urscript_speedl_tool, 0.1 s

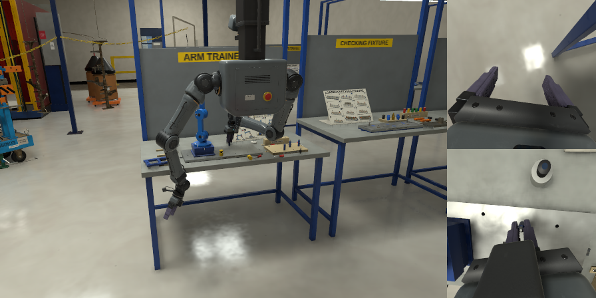R 34 628 2128, -15 95 27, 87 0 50, 13. L -343 937 1614, -43 88 -19, 16 28 95, 94. Base. Camera 1456, 0 31 95, 100 2 0

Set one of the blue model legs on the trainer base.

speedl(in_tool([-0.007, 0.000, 0.021, 0.00, 0.00, 0.00]), a=5) # right
rq_move(255) # right
speedl(in_tool([0.000, 0.000, 0.000, 0.00, 0.00, 0.00]), a=5) # left
rq_move(0) # left
set_base([0.000, 0.000, 0.00])
